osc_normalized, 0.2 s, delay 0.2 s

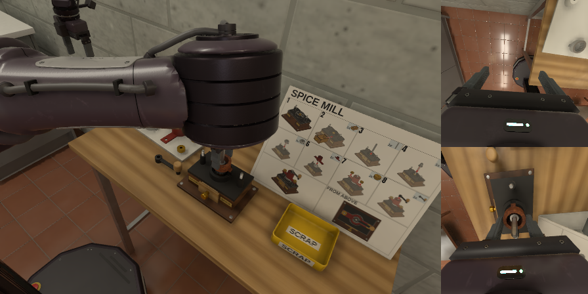R 451 -343 126, 0 0 -100, 100 0 0, 49. L 457 270 213, 0 0 -100, 0 -100 0, 110. Base. Camera 41 -599 625, 61 39 -69, 59 -80 7

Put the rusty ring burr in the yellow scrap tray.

[0.001, -0.053, 0.214, -0.004, 0.007, -0.313, 0.28, -0.002, 0.001, 0.001, 0.000, 0.000, 0.000, -1.00, 0.000, 0.000, 0.000]
